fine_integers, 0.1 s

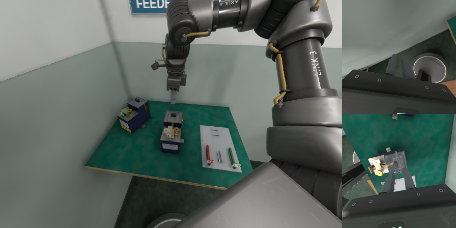R 505 -237 234, 2 3 -100, 82 -57 0, 24. L 300 251 322, 0 52 -85, 21 -83 -51, 16. Base. Head -26 42. Camera 125 -36 525, 67 -33 -66, -44 -90 0
50470,-23744,23437,-27689,-14549,-521,2406,29962,25089,32166,-25787,-2715,-776,1604,0,0,0,-4602,7260

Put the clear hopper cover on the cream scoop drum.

50862,-23898,24723,-27845,-14505,-153,2406,29977,24974,32204,-25786,-2718,-777,1604,21,2,1,-4575,7258
